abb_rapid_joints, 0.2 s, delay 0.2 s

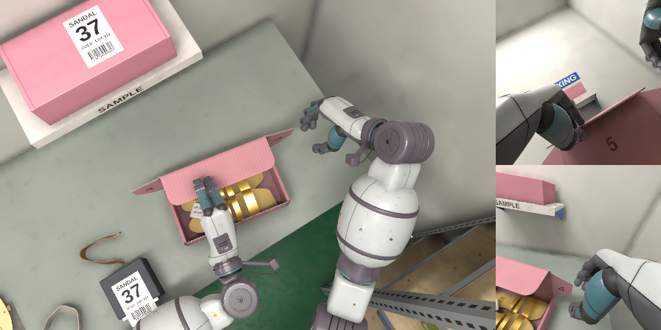R joints 30 31 39 87 46 -99 -13, 589 -663 252, 7 37 -93, 99 -15 1, 36, tips 21 30 153, 30 86 155, 6 86 154. L joints 49 -9 -87 82 -57 -82 89, 602 -387 229, 88 -10 -46, -46 5 -89, 8, tips 22 -46 153, 31 -74 156, 8 -75 157. Torso joints 569. Base. Camera 392 -375 1245, 21 -12 -97, -49 -87 0
T_ROB_R: MoveAbsJ [29.6,31.4,39.5,87.4,45.5,-98.6,-12.9], vmax, fine, tool0;
T_ROB_R: g_MoveTo 35.8;
T_ROB_R: Set_thumb [21.5,29.7,152.9];
T_ROB_R: Set_index [29.9,85.7,154.7];
T_ROB_R: Set_middle [5.9,86.0,154.4];
T_ROB_L: MoveAbsJ [49.2,-8.8,-87.2,81.9,-57.1,-82.0,89.0], vmax, fine, tool0;
T_ROB_L: g_MoveTo 8.5;
T_ROB_L: Set_thumb [22.4,-45.6,152.7];
T_ROB_L: Set_index [30.7,-73.6,155.6];
T_ROB_L: Set_middle [7.8,-75.3,156.6];
Set_torso [568.8];
Set_base [0.0,0.0,0.0];

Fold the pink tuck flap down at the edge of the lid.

T_ROB_R: MoveAbsJ [30.5,30.7,39.7,86.2,45.0,-97.4,-11.6], vmax, fine, tool0;
T_ROB_R: g_MoveTo 36.0;
T_ROB_R: Set_thumb [21.5,29.1,153.4];
T_ROB_R: Set_index [29.9,85.9,154.7];
T_ROB_R: Set_middle [5.8,85.9,154.5];
T_ROB_L: MoveAbsJ [54.5,-8.2,-84.4,91.2,-35.7,-87.8,79.2], vmax, fine, tool0;
T_ROB_L: g_MoveTo 32.0;
T_ROB_L: Set_thumb [21.3,-31.6,153.2];
T_ROB_L: Set_index [29.6,-86.8,153.8];
T_ROB_L: Set_middle [5.8,-87.0,153.5];
Set_base [-0.1,0.0,0.0];
